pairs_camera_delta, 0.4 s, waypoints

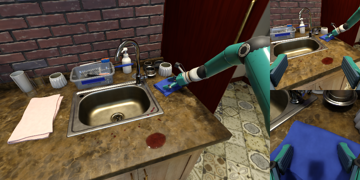R 207 -41 855, -68 23 70, 49 -56 66, 83. L -67 194 193, 18 -56 80, 98 9 -16, 96. Camera 1360, -5 -78 -62

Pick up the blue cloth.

R: position x=+4 y=+2 z=+0 rotation rx=-0.5 ry=+0.2 rz=-0.1 grip=-18 | L: position x=+0 y=+0 z=+0
